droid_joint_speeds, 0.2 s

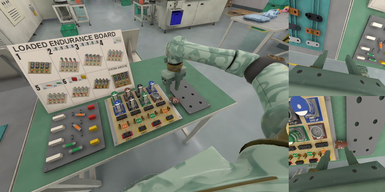R joints 80 57 -75 102 131 -125 82, 444 -317 89, -19 -2 -98, 11 -99 0, 47. L joints 110 80 -99 108 131 -114 66, 415 435 164, 0 0 -100, 1 -100 0, 58. Torso joints 323. Base. Head -23 50. Camera 143 -30 495, 60 -25 -76, -39 -92 0

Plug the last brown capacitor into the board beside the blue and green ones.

[0.09, -0.08, -0.14, -0.09, 0.30, -0.38, -0.37, 0.57, 0.00, 0.00, 0.00, 0.00, 0.00, 0.00, 0.00, 0.47, 0.000, 0.000, 0.000, 0.00, 0.00, 0.00]
